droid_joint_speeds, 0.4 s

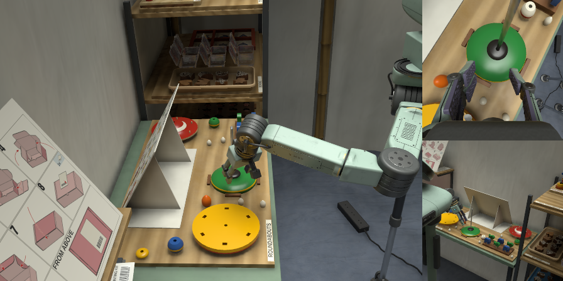R joints -63 85 80 96 73 80 -140, 764 23 94, 10 -49 -87, -96 -28 5, 58. Torso joints 611. Base. Camera 935 1151 916, -7 -85 -53, -99 12 -6

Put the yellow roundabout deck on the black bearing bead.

[-0.54, -0.11, -0.10, 0.01, -0.17, -0.17, -0.84, 0.52, -0.003, 0.000, 0.000, 0.000]
